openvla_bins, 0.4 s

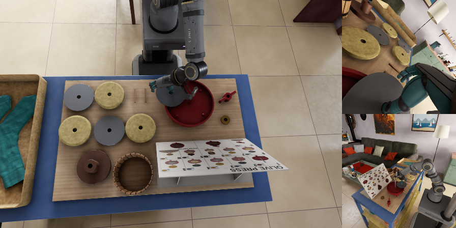R -39 -99 858, -10 28 95, -99 -13 -7, 63, tips 13 1 104, 18 76 105, 3 76 105. Base. Camera 1692, 9 -31 -95

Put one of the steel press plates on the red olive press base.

127 127 124 124 153 119 195 128 128 128 128 128 128 128 128 128 128 128 128
